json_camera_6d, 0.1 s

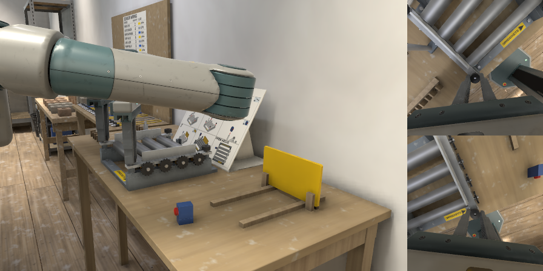R -204 61 902, 0 97 25, 1 25 -97, 29. L -353 3 1133, -1 97 24, -7 24 -97, 27. Base. Camera 375, 1 -97 -24
{"right": {"position": [-0.204, 0.061, 0.902], "rotation": [1.000, -0.002, 0.007, 0.007, 0.247, -0.969], "gripper": 0.029}, "left": {"position": [-0.353, 0.003, 1.133], "rotation": [0.997, 0.027, -0.067, -0.071, 0.237, -0.969], "gripper": 0.027}, "base": [0.000, 0.000, 0.000]}

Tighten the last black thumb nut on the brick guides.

{"right": {"position": [-0.204, 0.062, 0.902], "rotation": [0.972, 0.057, -0.228, -0.235, 0.238, -0.942], "gripper": 0.020}, "left": {"position": [-0.351, 0.004, 1.133], "rotation": [0.952, 0.084, -0.296, -0.307, 0.224, -0.925], "gripper": 0.019}, "base": [0.000, 0.000, 0.000]}
